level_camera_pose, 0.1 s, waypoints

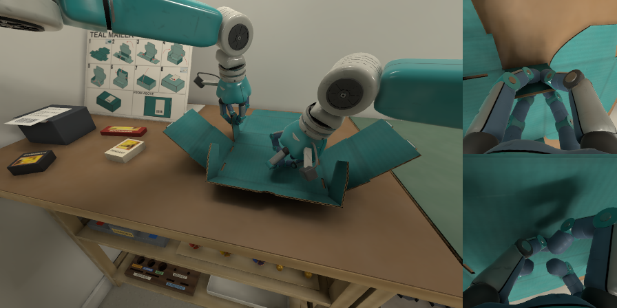R 119 256 330, -21 92 34, -50 -39 77, 0, tips 0 12 116, 19 0 91, 0 20 91, -19 0 91. L 12 202 472, 7 95 30, -52 -22 83, 4, tips 0 9 123, 8 0 124, 0 -9 124, -8 0 123. Base. Head 13 34. Camera 258, 0 56 83, 100 0 0
R530564333479592534450461577000t500500500i500500500m500500500r500500500 L503551368507595530448478583004t500500500i500500500m500500500r500500500 B500500500 E500500

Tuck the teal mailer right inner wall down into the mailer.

R530569331480593530450464578041t500453517i500500501m500500501r500500501 L503551368507595530448478582000t500490495i484500491m500516490r512500493 E501499
